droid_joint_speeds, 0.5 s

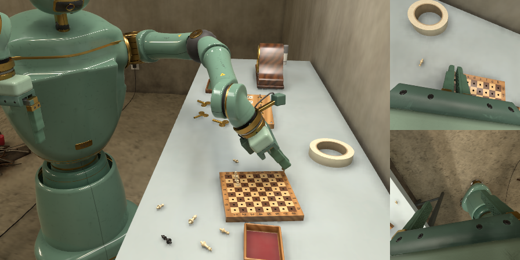R joints 139 51 -94 112 -110 125 -111, 486 -227 967, 0 0 -100, -77 -64 0, 110. L joints 122 14 -120 52 102 -93 123, 782 279 851, 38 53 -76, 81 -59 0, 6. Torso joints 133. Camera 1190 -291 1283, -71 53 -46, 60 80 -1

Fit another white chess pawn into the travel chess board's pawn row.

[0.00, 0.00, 0.00, 0.00, 0.00, 0.00, 0.00, 0.00, 0.03, 0.14, 0.24, 0.33, -0.01, 0.23, -0.60, 1.00, 0.000]
